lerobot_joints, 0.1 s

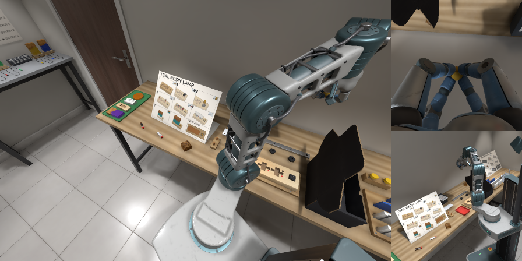R joints 68 39 -12 91 -25 63 -57, 86 -560 380, 2 -60 -80, 91 -31 26, 15, tips 0 -17 157, 17 0 157, 0 17 157, -17 0 157. Torso joints 587. Base. Camera 2 114 698, 53 -41 -74, -61 -79 0
{"j1.pos": 68.2, "j2.pos": 38.5, "j3.pos": -11.6, "j4.pos": 90.9, "j5.pos": -25.3, "j6.pos": 63.0, "j7.pos": -56.8, "grip.pos": 9, "thumb_x.pos": 0.0, "thumb_y.pos": -16.7, "thumb_z.pos": 156.8, "index_x.pos": 16.7, "index_y.pos": 0.0, "index_z.pos": 156.9, "middle_x.pos": 0.0, "middle_y.pos": 16.9, "middle_z.pos": 157.2, "ring_x.pos": -17.0, "ring_y.pos": 0.0, "ring_z.pos": 157.1, "t1.pos": 587.3, "forward.pos": 0.0, "left.pos": 0.0, "turn_left.pos": 0.0}

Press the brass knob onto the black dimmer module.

{"j1.pos": 67.0, "j2.pos": 45.5, "j3.pos": -20.3, "j4.pos": 107.8, "j5.pos": -23.4, "j6.pos": 53.2, "j7.pos": -65.8, "grip.pos": 0, "thumb_x.pos": 0.0, "thumb_y.pos": 6.5, "thumb_z.pos": 143.0, "index_x.pos": -19.3, "index_y.pos": 0.0, "index_z.pos": 129.9, "middle_x.pos": -1.0, "middle_y.pos": -21.0, "middle_z.pos": 128.3, "ring_x.pos": 19.5, "ring_y.pos": 0.0, "ring_z.pos": 130.5, "t1.pos": 587.2, "forward.pos": 0.1, "left.pos": 0.0, "turn_left.pos": 0.0}
